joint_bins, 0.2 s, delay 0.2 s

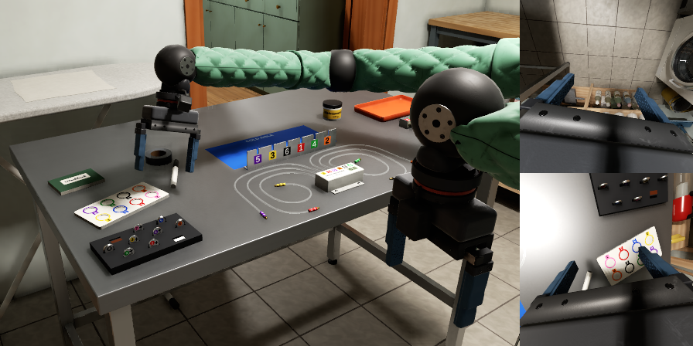R joints 71 60 -60 82 88 -82 94, 898 -525 81, 25 27 -93, 93 20 31, 110. L joints 94 38 -83 106 -85 98 -111, 745 95 167, 0 0 -100, 0 100 0, 110. Torso joints 523. Camera 1123 461 546, -37 -82 -44, -91 41 0

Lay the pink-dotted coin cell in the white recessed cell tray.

140 119 115 122 126 122 125 255 128 128 128 128 128 128 128 255 129
